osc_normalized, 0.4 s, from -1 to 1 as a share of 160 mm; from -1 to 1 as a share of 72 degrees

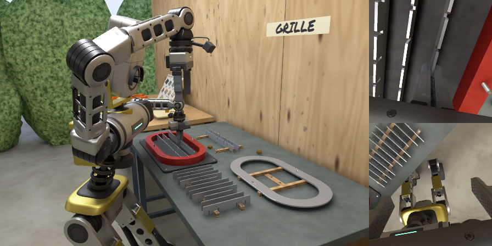R 315 -131 424, 0 0 -100, 0 -100 0, 110. L 150 495 50, 0 0 -100, 83 55 0, 3. Base. Camera 495 -958 569, -21 94 -27, 98 20 -4

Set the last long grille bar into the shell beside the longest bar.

[0.000, 0.000, 0.000, 0.000, 0.000, 0.000, -1.00, -0.004, -0.006, -0.017, 0.000, 0.000, 0.000, 1.00, 0.000, 0.000, 0.000]
